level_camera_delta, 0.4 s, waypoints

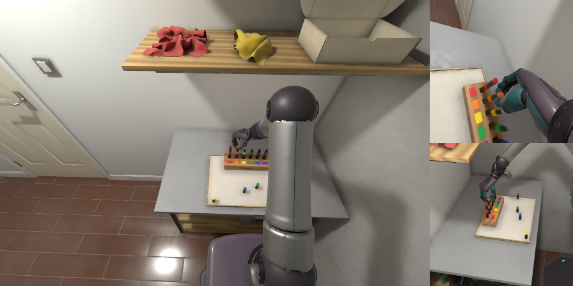R 126 707 585, 0 100 0, -69 0 73, 8, tips 15 34 124, 23 57 125, 6 57 125, -10 43 56, -22 42 51. Base. Camera 868, 0 76 65, 100 0 0

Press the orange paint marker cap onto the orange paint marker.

R499494500500500500492t500511496i499495499m500493496r500500500l500500500 B500500500
